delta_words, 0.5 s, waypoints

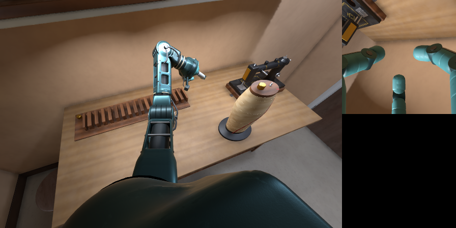R 134 455 583, 51 71 49, -73 5 68, 43, tips 0 -29 152, 26 15 152, -26 15 152. Base. Head -36 54. Camera 747, 0 81 59, 100 0 0

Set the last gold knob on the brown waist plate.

R left 111 down 56 away 50 tipaway 22 cw 14 tipleft 29 close 1t500500500i500500500m500500500 B500500500
